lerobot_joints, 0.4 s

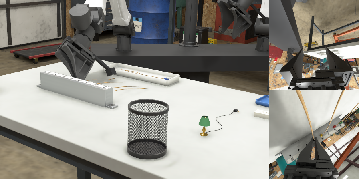R joints -21 39 96 -17 88 43, 632 -485 29, 83 -29 -47, 55 57 61, 8. L joints 37 -8 118 43 61 -32, 269 68 109, 4 -62 -78, 97 21 -12, 75. Camera 1857 -494 389, -95 13 -30, 13 99 3
{"right_j1.pos": -21.3, "right_j2.pos": 39.3, "right_j3.pos": 96.1, "right_j4.pos": -17.1, "right_j5.pos": 88.2, "right_j6.pos": 42.8, "right_grip.pos": 10, "left_j1.pos": 36.6, "left_j2.pos": -8.2, "left_j3.pos": 117.9, "left_j4.pos": 43.1, "left_j5.pos": 61.3, "left_j6.pos": -31.5, "left_grip.pos": 100}

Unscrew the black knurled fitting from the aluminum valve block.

{"right_j1.pos": -10.3, "right_j2.pos": 49.3, "right_j3.pos": 66.8, "right_j4.pos": 18.6, "right_j5.pos": 121.6, "right_j6.pos": 15.9, "right_grip.pos": 4, "left_j1.pos": 36.6, "left_j2.pos": -8.2, "left_j3.pos": 117.9, "left_j4.pos": 43.1, "left_j5.pos": 61.3, "left_j6.pos": -31.5, "left_grip.pos": 100}
